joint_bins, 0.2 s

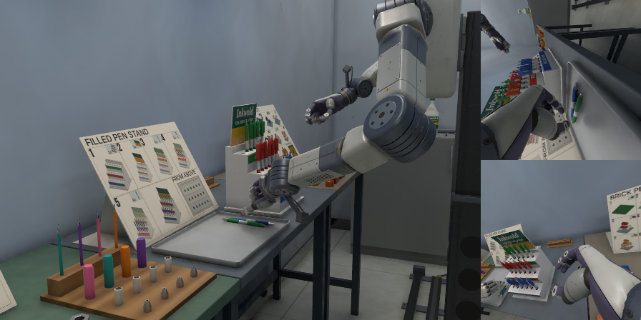R joints 15 97 -56 129 -119 -6 -103, 390 -250 1072, 5 82 -57, 99 -11 -8, 30, tips 15 24 124, 24 69 126, 7 69 125, -10 40 66, -22 39 60. L joints -14 51 -25 105 -75 16 39, 438 242 868, 82 -4 -58, 5 100 0, 7, tips 15 -31 125, 15 -62 126, 7 -43 74, -10 -41 66, -21 -39 60. Torso joints 844. Base. Camera -65 1373 1221, 41 -89 -17, -91 -42 -1

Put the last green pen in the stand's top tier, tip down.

128 128 129 128 128 129 128 82 128 128 128 128 128 128 128 128 128 128 128 128 128 128 128 128 128 128 128 128 128 128 18 128 128 128 128 128 128 128 128 128 128 128 128 128 128 128 128 128 128 128
